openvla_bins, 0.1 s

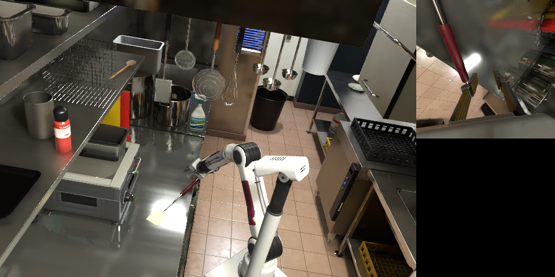R -107 203 2018, -41 27 87, -67 -74 -9, 44. Camera 1342, 14 -83 -54

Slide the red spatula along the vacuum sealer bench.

126 129 126 129 135 124 83
